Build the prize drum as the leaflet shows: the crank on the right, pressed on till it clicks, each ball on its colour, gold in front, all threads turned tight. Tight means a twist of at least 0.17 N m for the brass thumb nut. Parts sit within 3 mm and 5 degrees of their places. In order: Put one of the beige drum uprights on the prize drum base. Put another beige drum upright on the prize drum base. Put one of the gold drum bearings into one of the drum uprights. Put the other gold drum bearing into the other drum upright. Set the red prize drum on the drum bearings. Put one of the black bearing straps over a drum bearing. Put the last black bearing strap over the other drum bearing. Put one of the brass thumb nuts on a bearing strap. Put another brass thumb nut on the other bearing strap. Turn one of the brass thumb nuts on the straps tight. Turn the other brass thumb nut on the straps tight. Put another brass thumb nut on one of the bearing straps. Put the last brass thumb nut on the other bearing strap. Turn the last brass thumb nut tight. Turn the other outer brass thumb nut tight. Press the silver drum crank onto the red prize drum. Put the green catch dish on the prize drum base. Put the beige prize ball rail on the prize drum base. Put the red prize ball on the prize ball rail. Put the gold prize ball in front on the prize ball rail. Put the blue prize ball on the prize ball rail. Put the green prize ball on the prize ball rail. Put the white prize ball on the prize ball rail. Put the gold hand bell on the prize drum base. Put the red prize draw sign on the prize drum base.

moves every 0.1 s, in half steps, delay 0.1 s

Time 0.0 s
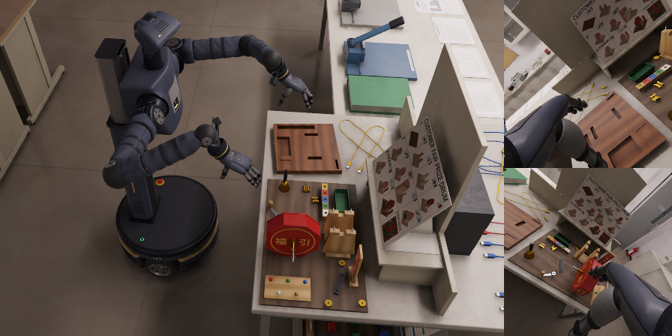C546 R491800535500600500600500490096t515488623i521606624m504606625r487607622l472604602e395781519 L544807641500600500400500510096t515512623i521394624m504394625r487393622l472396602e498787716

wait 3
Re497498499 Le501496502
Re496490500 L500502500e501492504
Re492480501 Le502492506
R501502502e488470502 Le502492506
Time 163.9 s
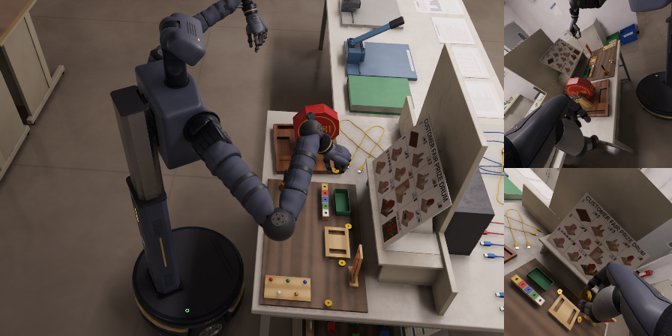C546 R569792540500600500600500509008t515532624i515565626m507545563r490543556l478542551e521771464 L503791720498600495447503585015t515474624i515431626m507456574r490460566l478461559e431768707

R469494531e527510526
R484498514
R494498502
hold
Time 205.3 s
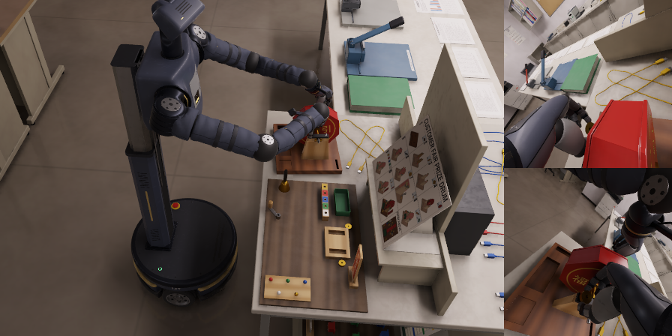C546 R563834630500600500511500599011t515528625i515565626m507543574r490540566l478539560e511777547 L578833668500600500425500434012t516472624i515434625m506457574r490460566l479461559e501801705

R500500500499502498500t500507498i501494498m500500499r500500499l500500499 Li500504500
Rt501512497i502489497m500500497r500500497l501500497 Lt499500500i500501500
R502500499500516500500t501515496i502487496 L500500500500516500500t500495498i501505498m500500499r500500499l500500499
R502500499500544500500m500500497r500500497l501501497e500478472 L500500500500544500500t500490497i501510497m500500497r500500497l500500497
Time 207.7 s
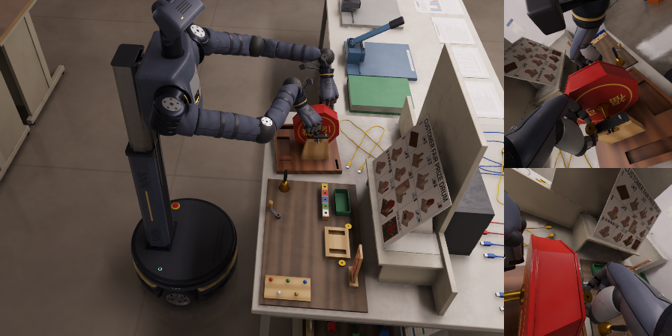C546 R563834630500600500578499437009t516530624i515564626m507545563r490543556l478542551e510779572 L578834667499600500486500599009t516470624i516437625m506455562r490457556l478458551e504787715

R498500501500464500500t500498500i500502500 L500500500500464500500t500502500i500498500
R500500500500428500500t500496500i500502500 L500500500502428499500t500503500i500497500
R499498498500410500500t499496500i500503500e510484411 L497500499502412499500
R499498498501408502500t499497500 L497500497500410500500e457526529
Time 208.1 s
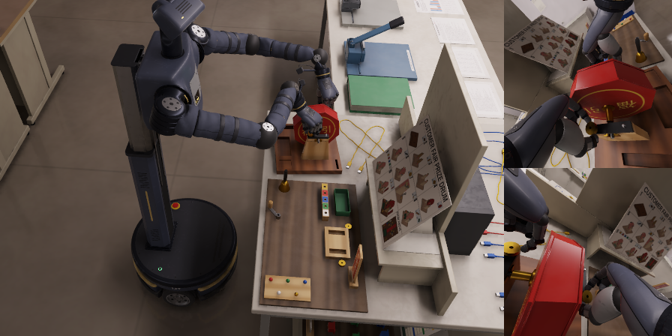C546 R563834630500600499595499469014t516527624i515566626m507545563r490543556l478542551e511779564 L579834668499600501451499587014t516473624i516434625m506455562r490457556l478458551e499788720

R499500498501408502500m500499504r500498503l500499503 L499500498500410500500t500501500i500499500m500501505r500501504l500502504e464552501
R500502500501408502500m500499506r500499504 L502500499500408500500i499499500m500501506l500501503
R500500500500406500500m499500506r500498506l501498506e496482442 L503500501500406500500t499501500i499499500m500499507r500502507l501502506e490536478
R500498500502412499500m499500506r500500504l500500503e499470458 L501500502502412499500i499499500m500500503r500500504l501501502
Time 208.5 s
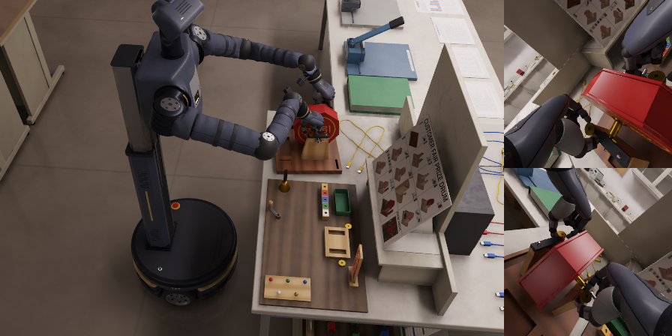C546 R563834630499600498593501537016t515525624i515569626m507544567r490542559l478541553e511775548 L578834667499600500407499536015t516474624i515432625m506456567r490458559l478459554e492795722

R499498498503422501500m500500505r500500503l500500503 L500500500502422499500m500500502r500500504l500500502
R502498499503430501500m500499504r500500502l500500502 L500502500502428499500m500500502r500500502l500500502
R502500499502432499500m500500502r500500502 L500502500501430502500m500500502r500500502
R502500499502432499500m500500502r500500502 L498502501501432502500m500500502r500500502
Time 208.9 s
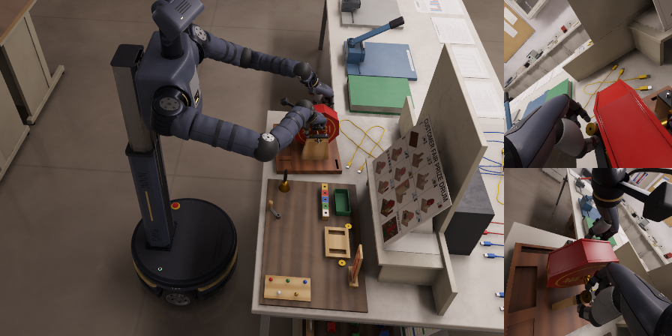C546 R563834630500600499557501582016t515525624i515569626m506543573r490541563l478540557e511771542 L579833668500600500402500478016t515475624i515431625m506456570r490459564l478460557e493802715

R500500500501432502500r500500502l501500501 L498502501503432501500m500500502l500500502
R498500501501436502500r500499501 L497502499503436501500m500500502r500501501
R499500503502460499500r500499501 L499500498501460502500m500500502l501500501
Rl500499501 L500500500501486504500m500500502
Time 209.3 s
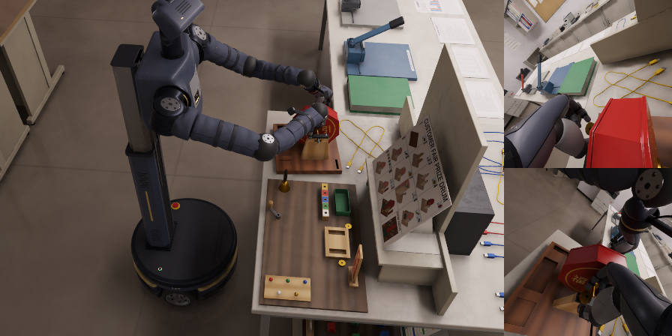C546 R563834630500600500513500599016t515525624i515569626m507543574r490541565l479540558e511775546 L579833668501600500423500436016t515475624i515431625m506456573r490459566l478461559e498805703

R498498501500498500500
hold
hold
Rt500504500i500494499 Lt500496500i500504500
L498502501
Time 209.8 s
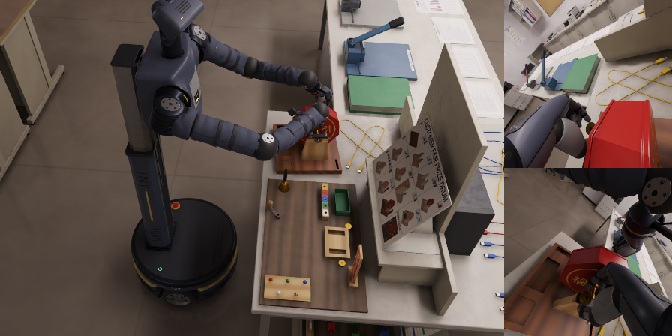C546 R563834630500600500510500599016t515525624i515569626m507543574r490540566l478539559e511776547 L578833668499600500425500434016t515475624i515431625m506456574r490460566l479461559e499805701

R500500500t500504500i500494500 L498500501499502498500t500496500i500505500
Rt500499500i500496500 Lt500501500i500505500
R500500500499502498500t500501500i500499500 Lt500499500i500502500
R500502500499506498500t500507498i501495498m500500499r500500499l501500499 L500500500501506502500t500493498i501506498m500500499r500500499l500500499
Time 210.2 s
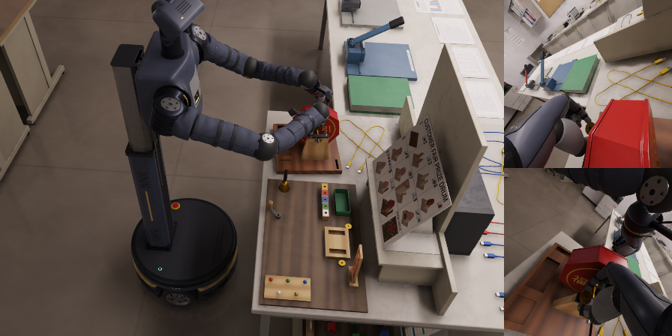C546 R563834630500600500510500599011t515527624i515564626m507543574r490540566l478539559e511776547 L578833668500600500424500435012t515473624i515435626m506456574r490460566l479461559e499805702

R502502499500530500500t501513497i502491497m500500497r500500497l501500497 L499500498501530502500t501487497i502509497m500500497r500500497l500500497e491490529
R502500499500556500500t501513497i502490497 L499500498500556500500t500490498i501507498
R499498498500568500500t501513497i501490497m500500497r500500497l501500497 L500500500499566498500i501508498m500500497r500500497
R500500500500568500500i501489497m500500497r500500497l501501497 L500500500497568499500t500490498i501509498m500500497r500500497l501499498
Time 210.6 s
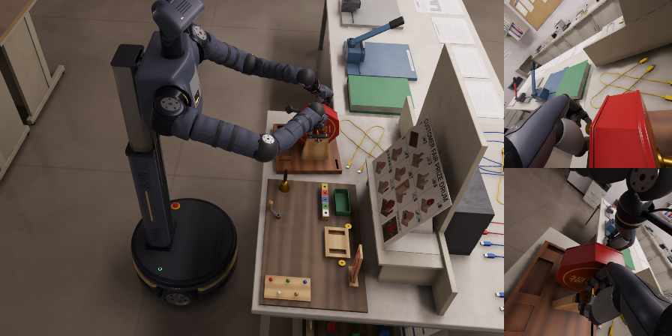C546 R563834630500600499533501595009t515529624i516562625m507543572r490540563l479539557e511774544 L578834668499600501412500453010t515471624i515436625m507456572r490460563l479460557e497804707

R502500499500568500500t503512497m500500497 L502500499498568501500t501489497i502511497m500500497l501499498
R502500499502572499500m500500497r500500497l500500498 L502500499500570500500t501488497i502512497m500500497r500500497l501499498
R499500498502578499500m500500497r500501497l500500498 L500500500500576500500i502512496m500500497r500500497l500500498
R500500500500582500500 L500500500498582501500m500500497l500500498
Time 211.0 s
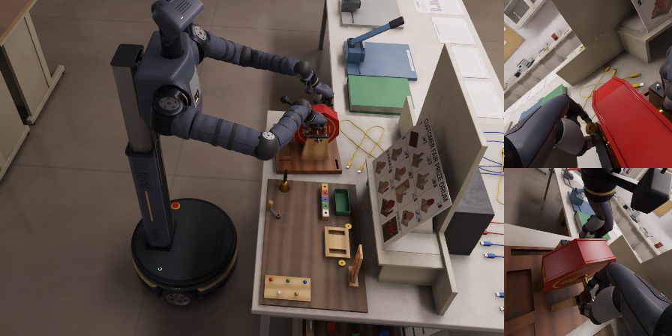C546 R563834630500600499576500565009t514529624i516562625m507544569r490540560l479540554e512770542 L578834668499600501400499504010t516471624i515436625m507456568r490460560l479459555e492800717

R502500499500588500500m500500497r500501498l500501498 L500500500498588501500t499488496m500500497r500499497l500500498
R500500500500594500500 L500500500498592501500
R500500500500596500500m500500497r500501498l500501499 L500500500498594501500m500499497l500499499
R499500498498594501500e500510587 L499498498498594501500
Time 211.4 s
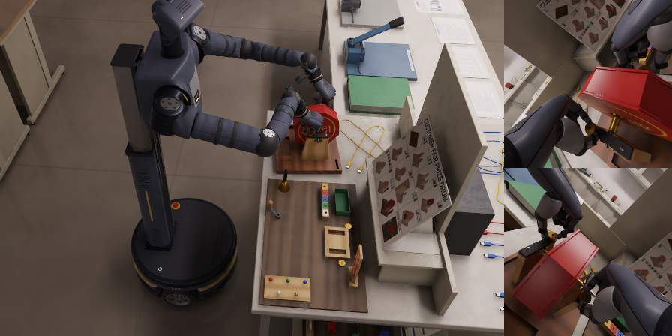C546 R563834630500600500600500505009t515530624i516563625m507544565r490541558l479540552e512774552 L578834668499600501424499564009t517470624i515436625m507456565r490459557l479459552e493794722

R499500498498594501500 L499498498498594501500r499499499l500499499
R499500498498580501500m500501499r499501499l500501499 L499498498497580499500
R497500499498544501500 L499498498497544499500
Lt498490497i502510497r500498499
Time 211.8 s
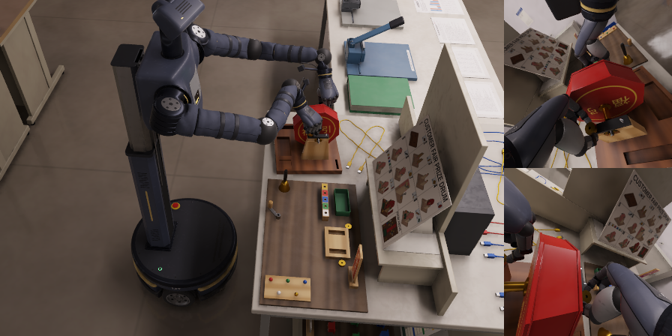C546 R563834630500600500579500439009t515530624i516563625m507544563r490542556l478541551e511778571 L578834667500600500484500599009t517470624i515436625m507455563r490458556l478458551e503790713

Lt497494499i501506499
Lt498496499i501505499m500500501r500499501l500500501
L499498498m500500502r500501502l500501501
Rt502510498i501490497 Lt499496499i500504499r500501502
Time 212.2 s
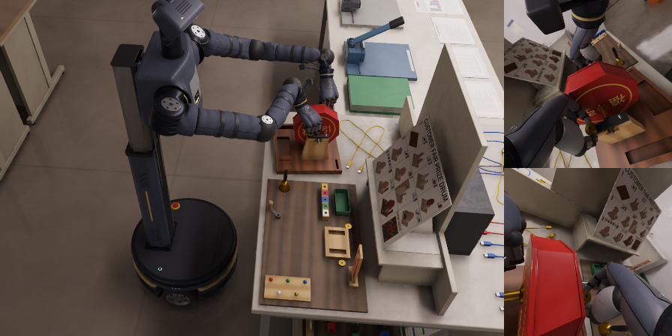C546 R563834629500600500578499438009t515530624i516563625m507545563r490542556l478542550e511778572 L578834667500600500486500599010t515471624i515436625m507455563r490457556l478458551e503790713

Rt501504499i500496499 Lt500498500i500502500m499500500r500500499
R497500499500498500500t500499500i500501500 L500498500500498500500t501500500i500499500m500500499l500499499
R500500500500468500500t500498500i500502500 L500500500502468499500t500501500i500498500
R500500500500428500500t500497500i500502500e512486427 L500500500503426501500t500503500i500497500
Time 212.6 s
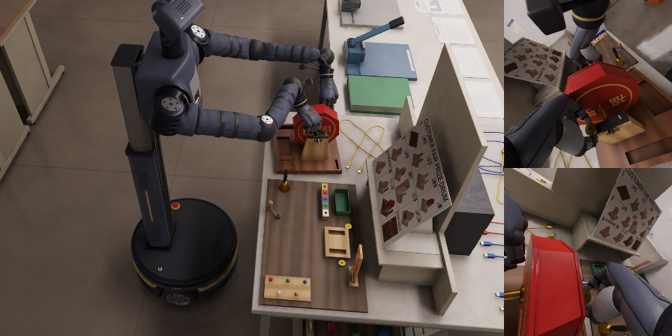C546 R563834630500600499579499438010t515529624i515564626m507545563r490542556l478542550e511777572 L578834667500600500485500599012t515472624i515436626m506455564r490458556l478459552e503790713

R499498498501406502500t500496500i500503500 L497500499500406500500i500497500m500500499e447532541
R499498498501398502500 L499500496499402498500e447560507
R500500500501396502500t500499500i500502500m500500502r500499502l500499501 L499500498500398500500m500501505r500501504l500500501e457566482
R498502501503398501500m500499506r501497503l501497503 L501500502500396500500i500499500m500502507l501503504
